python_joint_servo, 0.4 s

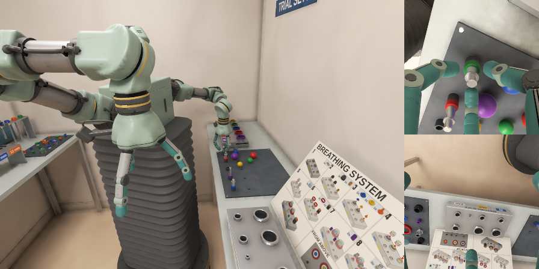R joints 5 121 3 110 -91 105 76, 330 -463 336, 0 0 -100, 0 100 0, 142, tips 0 -82 147, 71 41 147, -71 41 147. L joints 58 64 -75 138 -146 111 111, 318 277 45, 0 0 -100, 27 96 0, 33, tips 0 24 147, 21 -12 146, -21 -12 146. Torso joints 365. Base. Camera 558 -761 583, -31 87 -39, 95 31 -5
right.servo_j([0.079, 2.114, 0.054, 1.923, -1.587, 1.824, 1.325])
right.gripper.move(0.142)
right.move_thumb(0.000, -0.082, 0.147)
right.move_index(0.071, 0.041, 0.147)
right.move_middle(-0.071, 0.041, 0.147)
left.servo_j([1.005, 1.116, -1.306, 2.404, -2.542, 1.930, 1.929])
left.gripper.move(0.033)
left.move_thumb(0.000, 0.024, 0.147)
left.move_index(0.021, -0.012, 0.146)
left.move_middle(-0.021, -0.012, 0.146)
torso.move(0.365)
base.move(0.000, 0.000, 0.000)

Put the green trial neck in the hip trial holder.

left.servo_j([0.966, 1.111, -1.318, 2.385, -2.573, 1.894, 1.937])
left.move_index(0.022, -0.012, 0.147)
left.move_middle(-0.022, -0.013, 0.146)
